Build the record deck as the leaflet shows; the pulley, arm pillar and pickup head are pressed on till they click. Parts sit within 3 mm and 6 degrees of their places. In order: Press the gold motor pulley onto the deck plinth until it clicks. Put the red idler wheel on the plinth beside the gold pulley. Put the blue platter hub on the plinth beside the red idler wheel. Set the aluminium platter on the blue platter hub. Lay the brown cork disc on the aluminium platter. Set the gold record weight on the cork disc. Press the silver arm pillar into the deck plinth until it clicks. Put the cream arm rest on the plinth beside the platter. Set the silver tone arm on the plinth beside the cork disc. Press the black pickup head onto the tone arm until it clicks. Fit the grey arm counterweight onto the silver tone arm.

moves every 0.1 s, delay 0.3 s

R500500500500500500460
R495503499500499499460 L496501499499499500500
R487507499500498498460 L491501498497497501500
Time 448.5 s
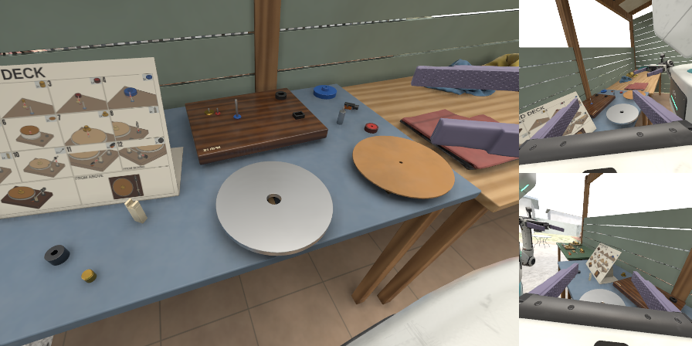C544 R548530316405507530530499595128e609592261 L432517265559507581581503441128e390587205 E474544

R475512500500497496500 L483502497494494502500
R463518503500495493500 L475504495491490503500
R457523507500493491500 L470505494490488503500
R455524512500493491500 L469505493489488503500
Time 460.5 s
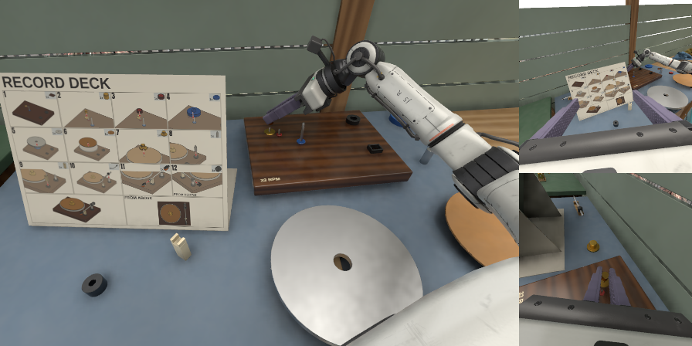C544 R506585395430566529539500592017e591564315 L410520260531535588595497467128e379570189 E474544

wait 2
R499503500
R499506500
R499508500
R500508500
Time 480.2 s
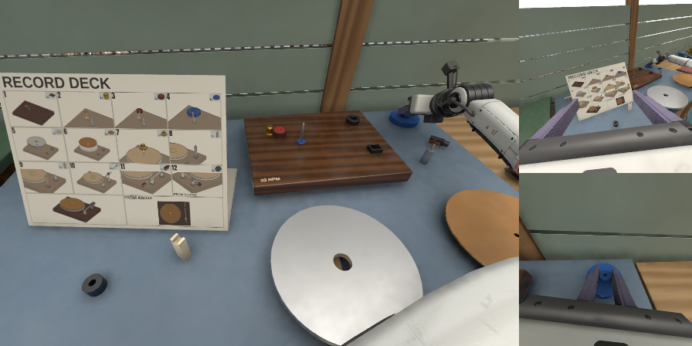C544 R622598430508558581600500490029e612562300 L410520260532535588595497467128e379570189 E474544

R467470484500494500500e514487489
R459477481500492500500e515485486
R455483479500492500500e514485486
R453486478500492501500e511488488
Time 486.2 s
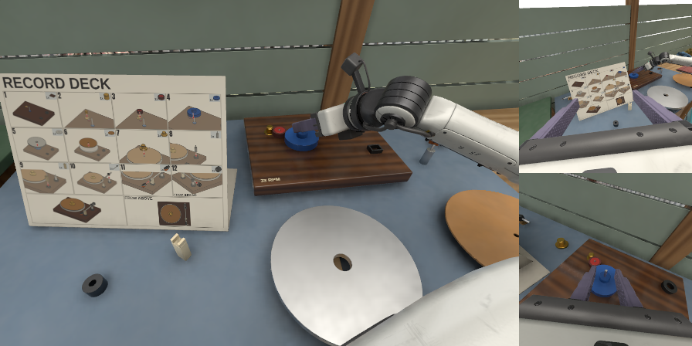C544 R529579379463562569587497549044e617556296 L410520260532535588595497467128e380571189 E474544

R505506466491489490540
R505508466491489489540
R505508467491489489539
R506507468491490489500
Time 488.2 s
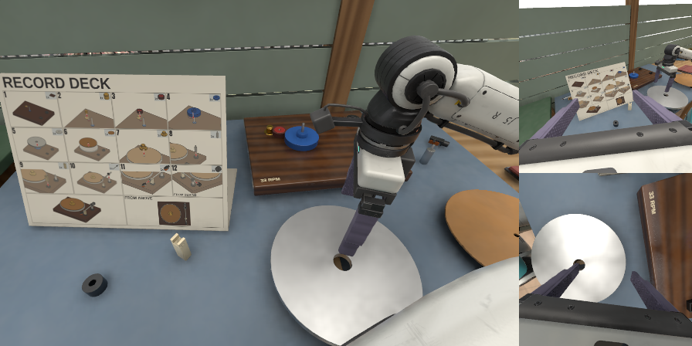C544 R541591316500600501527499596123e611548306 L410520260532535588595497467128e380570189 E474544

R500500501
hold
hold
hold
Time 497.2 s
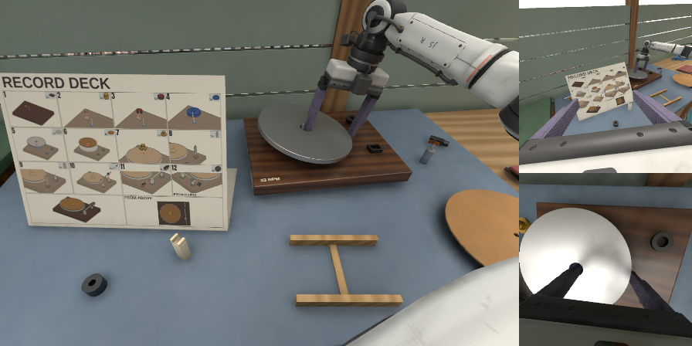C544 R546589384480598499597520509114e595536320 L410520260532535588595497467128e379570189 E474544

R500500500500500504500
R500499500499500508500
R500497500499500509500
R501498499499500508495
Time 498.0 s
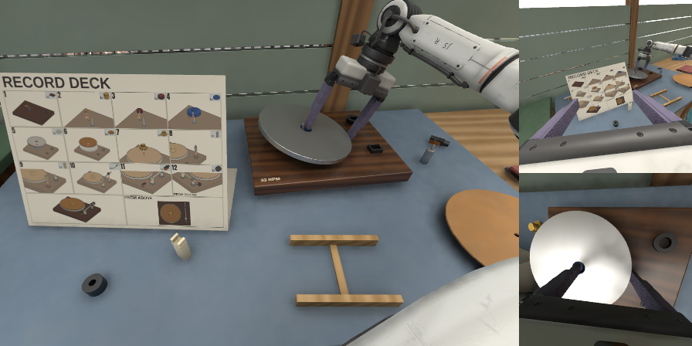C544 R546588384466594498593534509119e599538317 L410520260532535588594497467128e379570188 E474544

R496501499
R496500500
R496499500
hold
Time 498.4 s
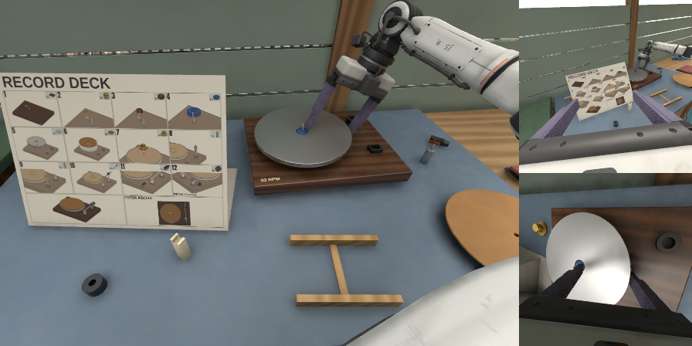C544 R545589384465594498593535509106e599538317 L410520260532535588595497467128e379570188 E474544

hold
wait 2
E492503
E470510
E444519
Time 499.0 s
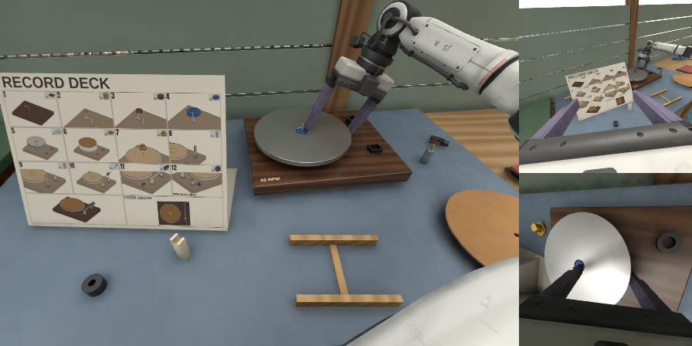C544 R545589384465594498593535509107e598538318 L410520260531535588595497467128e379570188 E474544

E430524
E437522
hold
hold
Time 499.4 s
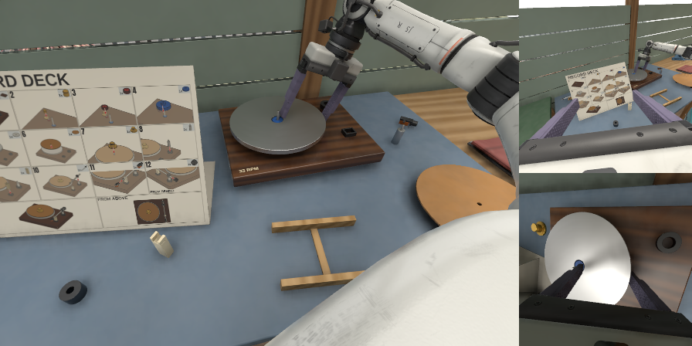C547 R515587390467594492590535526107e580536335 L406519243515535592599497486128e389569168 E463547

hold
hold
hold
hold
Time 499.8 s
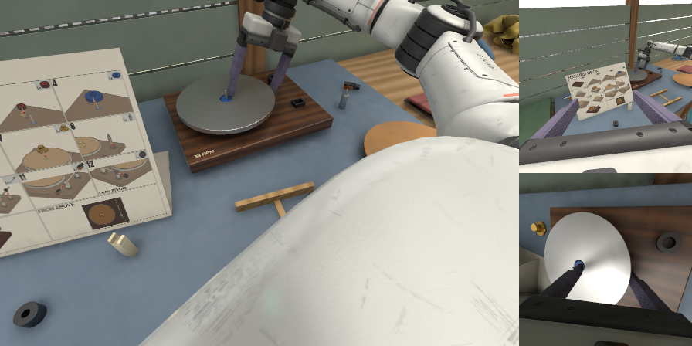C550 R493586392468594487586535538107e565536346 L405518231502535594600497499128e399568154 E455550

hold
R500491500
R503484501
R503486501
Re497507501 Le500499500
R500497500e494514501
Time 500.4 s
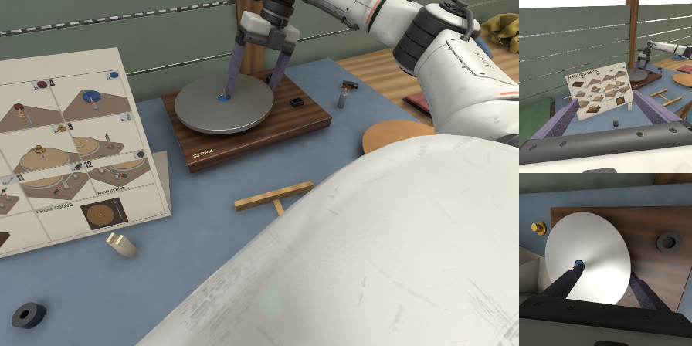C550 R494585392468594487586535538106e565535346 L405518231502535594600497499128e399568154 E455550

Re493515501
Re495512500
Re493514500
Re492515500
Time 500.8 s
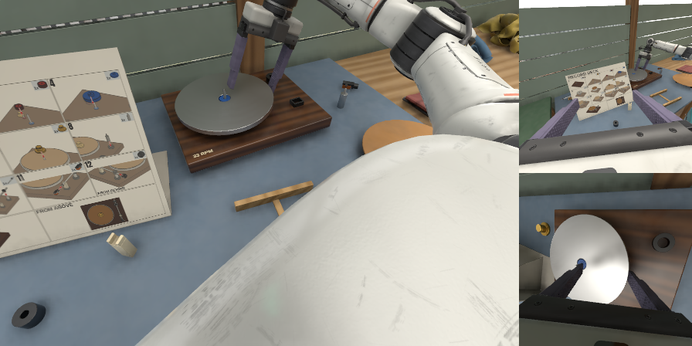C550 R494582392467594487585535538106e564539346 L405518231502535594600497499128e399568154 E455550

Re490516500
Re489515500
Re490514499
Re489514499
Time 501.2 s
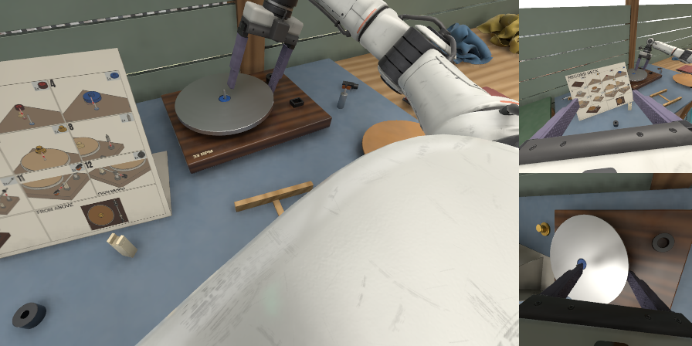C550 R494582392467594487585535538106e560545346 L405518231502535594600497499128e399568154 E455550

Re487514499
R500499500500500500484e489512498
R513491501500502502500e509502498
R530483502500505504500e531494496
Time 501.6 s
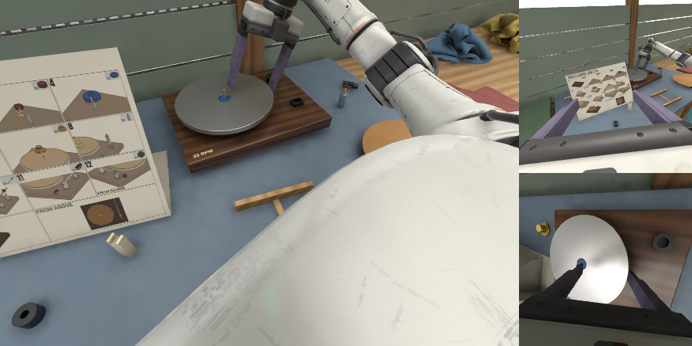C550 R495582392467594487585535538106e556551346 L405518231502535594600497499128e399568154 E455550

R543484501501508505500e548496489
R548495499501510506500
R540500498501509506500
R530500497501507505500
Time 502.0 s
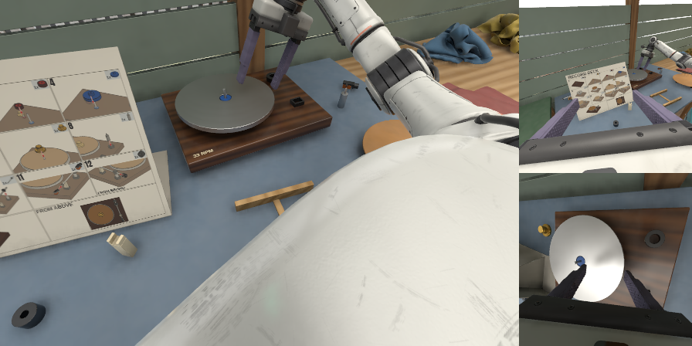C550 R503577393463592489586538534090e567551344 L405518231502535594600497499128e399568154 E455550

R525501497500506503500
R524502498500506503500e529492484
R522502497500505504500e525496484
R519501496500504503500e519501485
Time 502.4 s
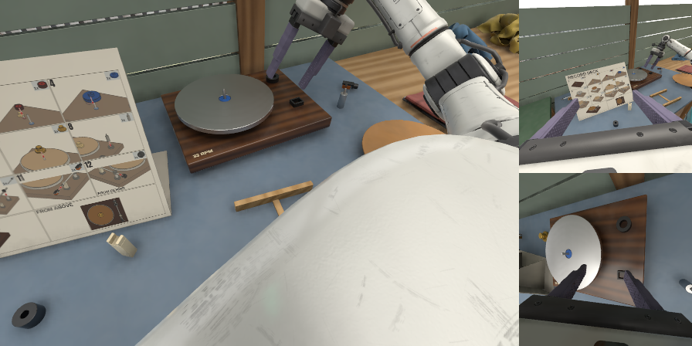C550 R519577392455589497586545524090e587549335 L405518231502535594600497499128e399568154 E455550

R518501496500504502500e511510488
R518501496500504502500e506519489
R519501497500505503500
R523501495501506503500
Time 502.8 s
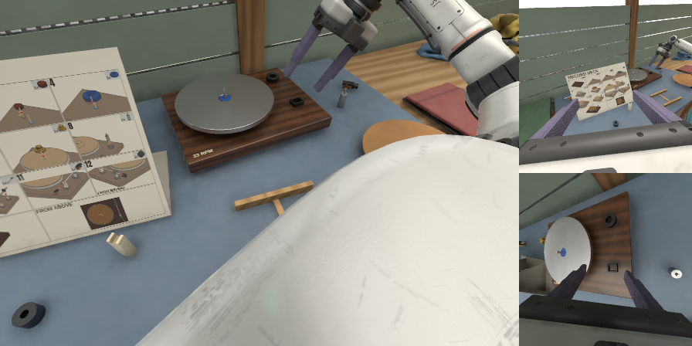C550 R528577391450587501585549518090e595550329 L405518231502535594600497499128e399568154 E455550

R534502491501508505500e505532480
R544502486501511507500e506537473
R548502483501513508500
R548503480501514508500
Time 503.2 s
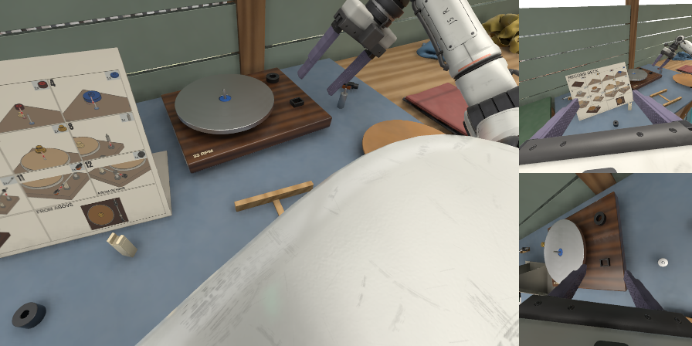C550 R538577389446584506584553511090e597562322 L405518231502535594600497499128e399568154 E455550

R546503477501513508500
R545502475501512508500
R543502473501512508500e506518465
R541502470500513508500e509514460
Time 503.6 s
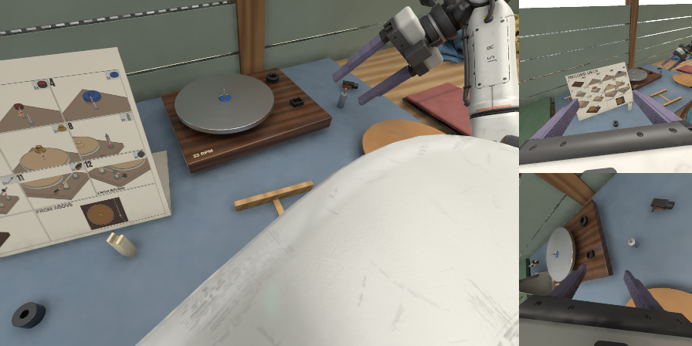C550 R559578381438576520577564496090e597578309 L405518231502535594600497499128e399568154 E455550

R540502468501513508500e508512460
R538502467501512508500e506510458
R536502465501512508500e509505451
R534502463501512508500e510499443
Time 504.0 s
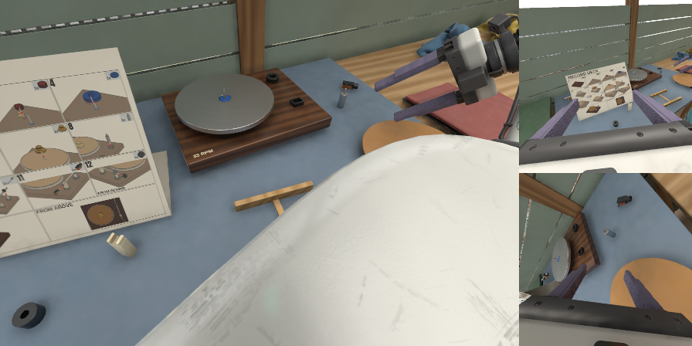C550 R578579368434567535566573483090e600586292 L405518231502535594600497499128e399568154 E455550

R533502461501512508500e508495438
R532501461501512508500e505490438
R531501460501511508500e501486439
R528501462502510507500e494490450
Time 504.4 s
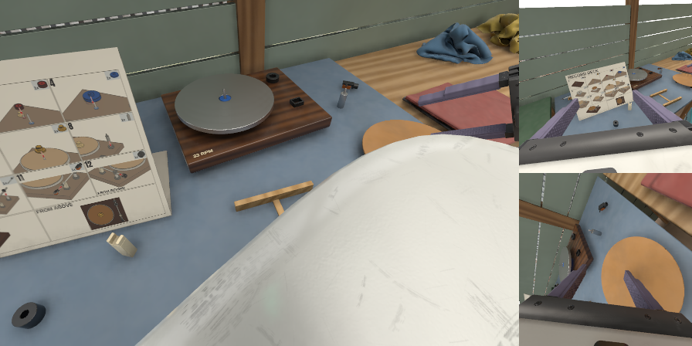C550 R594580352435558549552581473090e603586268 L405518231502535594600497499128e399568154 E455550

R524502467501509506500
R518505474500507505500
R510507484500504503500
R504507493500502501500
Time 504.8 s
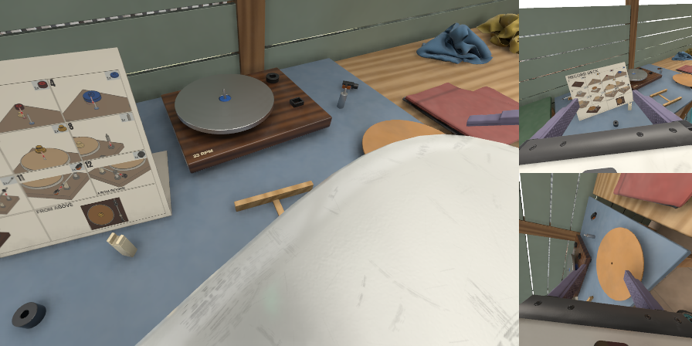C550 R607580335438550561538587468090e602582246 L405518231502535594600497499128e399568154 E455550

R501505498
R500502500500500500500
hold
hold
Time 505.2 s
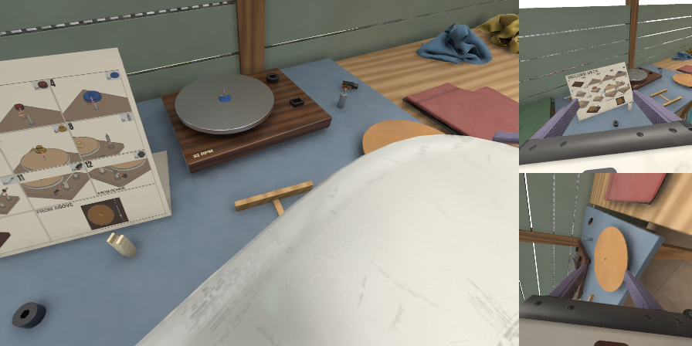C550 R612583329440547565532588466090e599583243 L405518231502535594600497499128e399568154 E455550

hold
R501507500
R501514500
R498517503500500501500
R495516506
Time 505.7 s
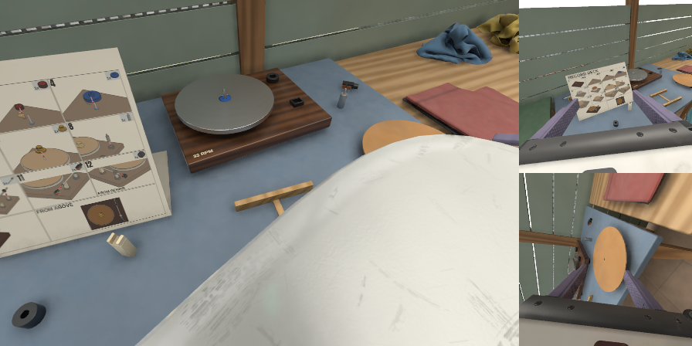C550 R612583329440547565532588466090e599584243 L405518231502535594600497499128e399568154 E455550

R493510508
R490504510
R490501511e497505506
R492499509500500500483
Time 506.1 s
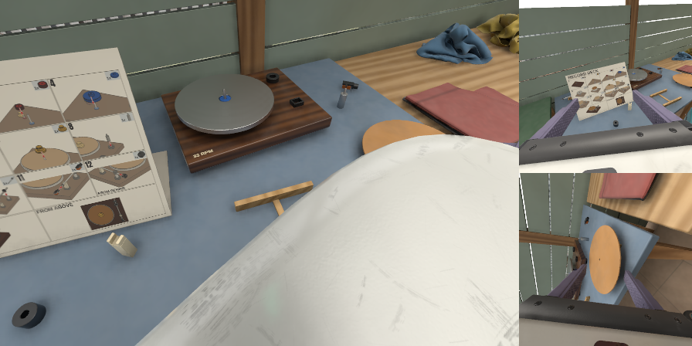C550 R610590331439546565532589466090e596586243 L405518231502535594600497499128e399568154 E455550

R497498503502500502500
R501497498504500503466e499500496
R503497496504500504500
R504497497504500504460
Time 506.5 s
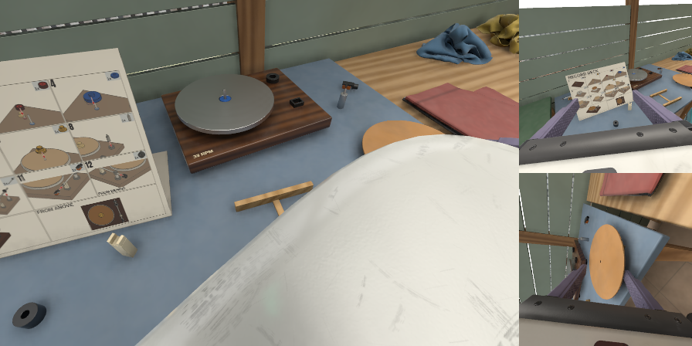C550 R607591335439546565531589466090e595588245 L405518231502535594600497499128e399568154 E455550

R503497498505500505465
R502497498505500505470
R501497498505500504500
R501498498505500504486e498500497
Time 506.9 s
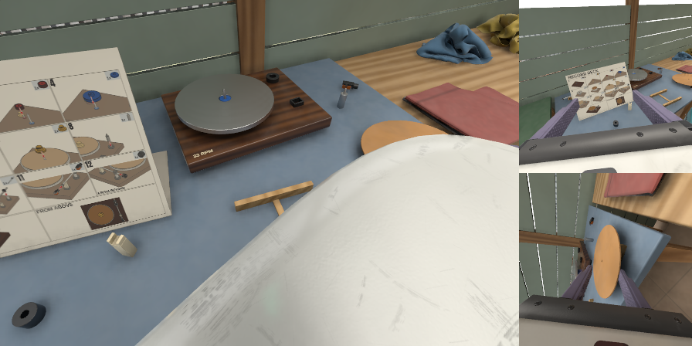C550 R608589333437538568526593472041e594589244 L405518231502535594600497499128e399568154 E455550

R501498499504500504500
R501498500504500504500
R500499500503500503497
hold
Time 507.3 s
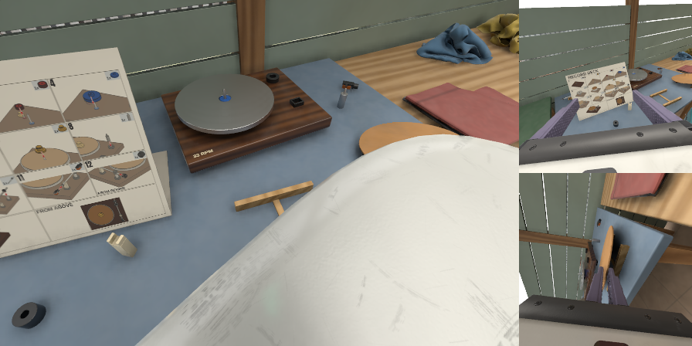C550 R609588333434528570519596479005e593589244 L405518231502535594600497499128e399568154 E455550

R500500500500500500504
R500500500500500500495
hold
hold
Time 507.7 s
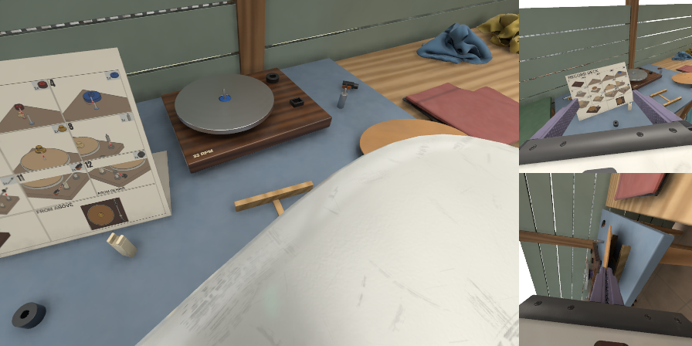C550 R609588333434524571516597483003e593590245 L405518231502535594600497499128e399568154 E455550

hold
hold
hold
hold
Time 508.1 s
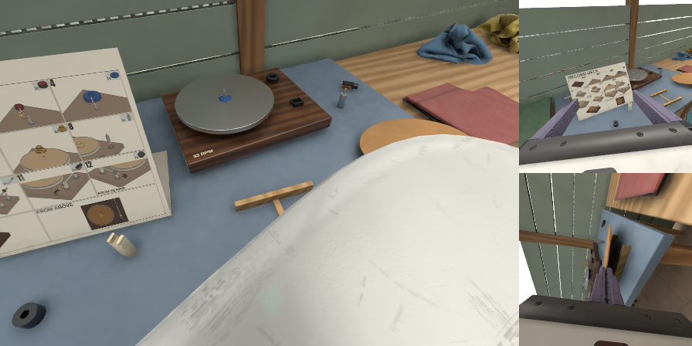C550 R609588333434523571516597483003e593590245 L405518231502535594600497499128e399568154 E455550

R498491500500499499500
R495482501500497498500
R483475506500493498500
R470472512500489498500
R461474517500486498500
R456478519500486499500e511498523
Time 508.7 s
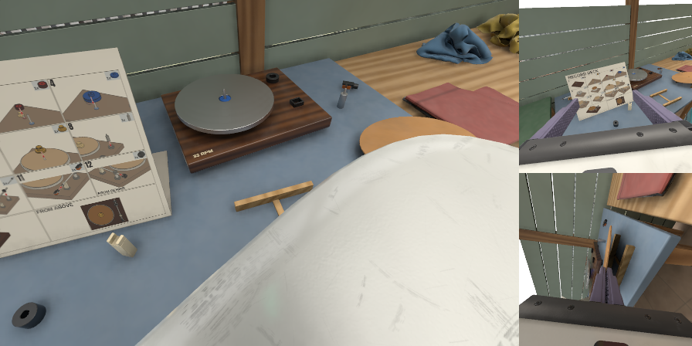C550 R607583333432525569518597483003e595588245 L405518231502535594600497499128e399568154 E455550

R455482521499487500500e509501525
R454483522499488501500e509499527
R454484522499488501500e508498528
R454486522499488501500e507497531
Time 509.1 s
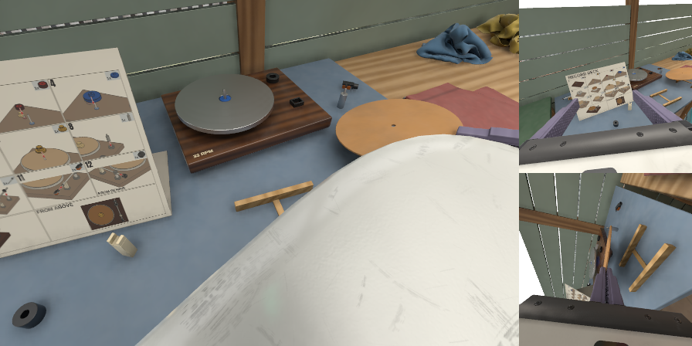C550 R589572341420528553524596486003e601586254 L405518231502535594600497499128e399568154 E455550

R454488522499489501500e506497533
R454489522499489501500
R454489523499490502500
R454490523499490502500
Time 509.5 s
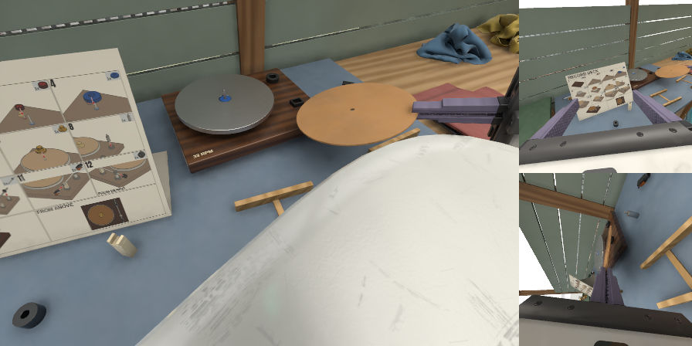C550 R569566350411528536526596489003e604585268 L405518231502535594600497499128e399568154 E455550

R454492523499490502500
R454493524499491503500
R455494524499492503500
R455496524500492503500
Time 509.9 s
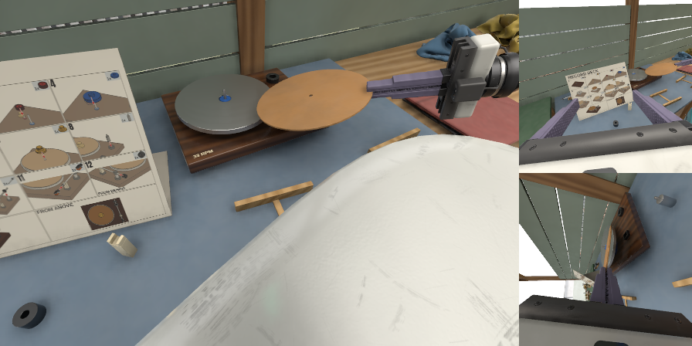C550 R548561360406527520526596491003e606581285 L405518231502535594600497499128e399568154 E455550

R454499525500493504500
R454502525501494505500
R456507525502497506500
R460512524503499506500
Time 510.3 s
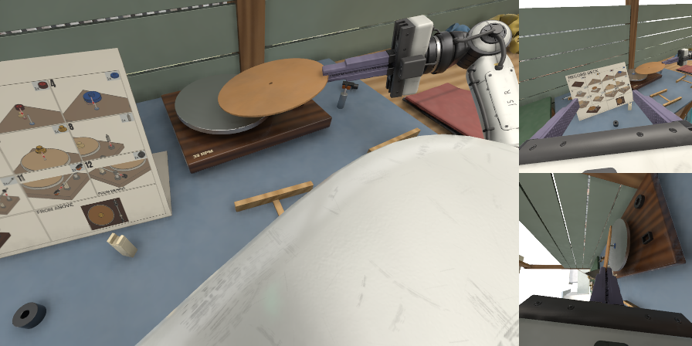C550 R527559371403523506523597493003e603577302 L405518231502535594600497499128e399568154 E455550

R470519518503502507500
R482524512504505506500
R492522507503505504500
R497515503
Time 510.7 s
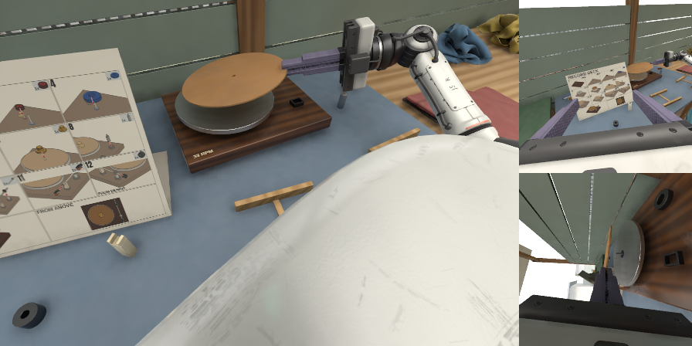C550 R509563381401515501515599497003e596577311 L405518231502535594600497499128e399568154 E455550

R500508501
hold
hold
hold
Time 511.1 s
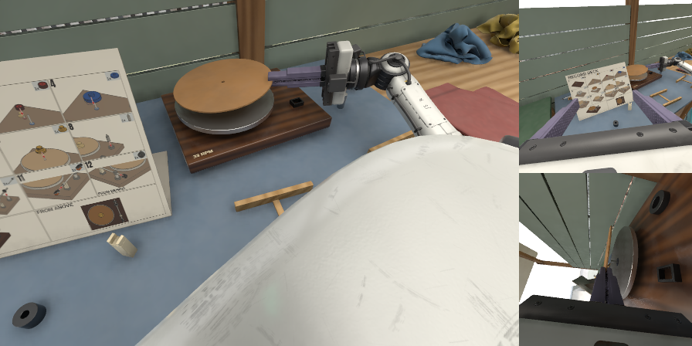C550 R505571383401510507510599499003e593582309 L405518231502535594600497499128e399568154 E455550

hold
R500504499
R500508499
R500509499
R500509500
R500509500
